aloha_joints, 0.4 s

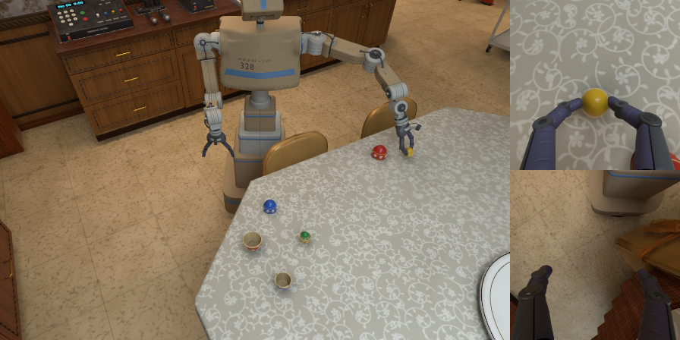R joints 28 -8 -3 89 -13 -115 -72, 432 -202 -4, 0 0 -100, 0 100 0, 126, tips 0 -74 146, 0 74 147. L joints 82 70 -102 54 -46 -8 -144, 426 738 35, 32 38 -87, 76 -65 0, 35, tips 0 26 146, 0 -26 146. Torso joints 441. Base. Camera 1704 31 1191, -70 -3 -71, -3 100 -1
[1.436, 1.228, -1.785, 0.947, -0.800, -0.144, -2.520, 0.27, 0.000, 0.026, 0.146, 0.000, -0.026, 0.146, 0.482, -0.136, -0.057, 1.551, -0.227, -2.013, -1.255, 1.00, 0.000, -0.074, 0.146, 0.000, 0.074, 0.147, 0.441, 0.000, 0.000, 0.000]

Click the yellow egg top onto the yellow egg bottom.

[1.624, 1.296, -1.681, 1.189, -1.178, -0.392, -2.213, 0.16, 0.000, 0.005, 0.138, 0.000, 0.005, 0.134, 0.482, -0.136, -0.057, 1.550, -0.227, -2.012, -1.255, 1.00, 0.000, -0.074, 0.146, 0.000, 0.074, 0.147, 0.441, 0.000, 0.000, 0.000]
